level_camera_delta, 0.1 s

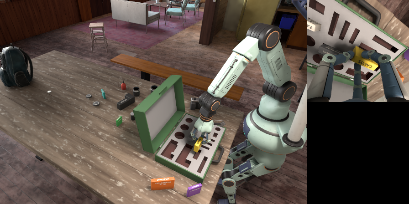R 262 795 729, 0 100 1, -53 0 -85, 22, tips 0 -19 146, 16 10 146, -17 9 146. Base. Camera 921, 1 60 80, 100 -1 0

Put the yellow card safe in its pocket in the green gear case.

R498513481498499501485t500509496i487494493m513494493 B500500500
